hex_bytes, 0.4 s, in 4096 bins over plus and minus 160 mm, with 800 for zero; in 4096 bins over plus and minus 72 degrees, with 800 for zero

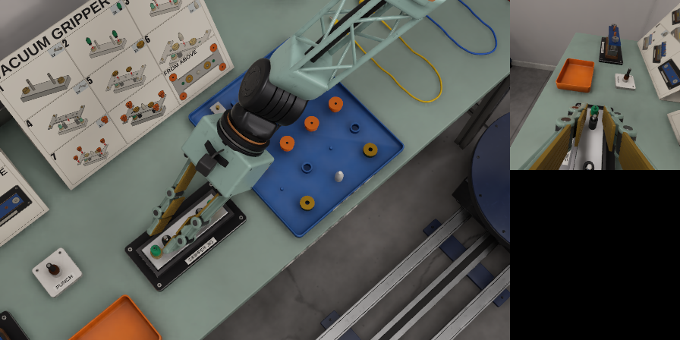R -155 1207 339, -55 69 -48, -65 0 76, 32. Base. Camera 1301, 0 93 36, 100 0 0

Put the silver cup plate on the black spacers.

6B9923478800800800A5A800800800
